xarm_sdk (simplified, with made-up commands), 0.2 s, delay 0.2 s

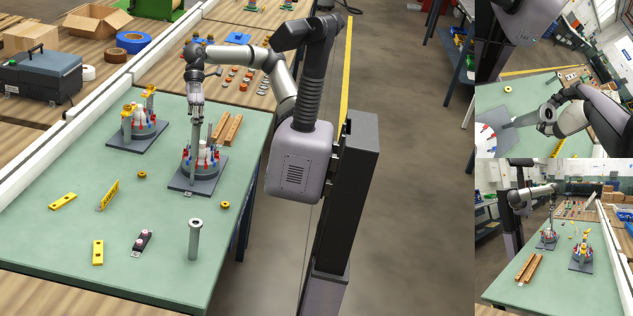R 377 -122 264, -1 -1 -100, -34 94 -1, 34, tips 13 14 105, 20 60 106, 5 61 105, -9 36 47. Base. Camera 36 1288 1000, 12 -85 -51, -97 -21 11
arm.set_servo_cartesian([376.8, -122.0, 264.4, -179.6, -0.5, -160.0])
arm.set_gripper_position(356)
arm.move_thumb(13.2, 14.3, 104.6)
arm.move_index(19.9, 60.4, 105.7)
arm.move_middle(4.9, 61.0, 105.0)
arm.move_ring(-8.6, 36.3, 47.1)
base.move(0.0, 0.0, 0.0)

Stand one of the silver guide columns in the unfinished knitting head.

arm.set_servo_cartesian([377.5, -122.1, 189.3, -179.6, -0.4, -160.1])
arm.set_gripper_position(203)
arm.move_thumb(14.6, 27.3, 102.5)
arm.move_index(18.7, 53.1, 104.4)
arm.move_middle(4.9, 54.9, 103.2)
arm.move_ring(-8.6, 36.6, 47.2)
base.move(-0.2, -0.2, 0.0)
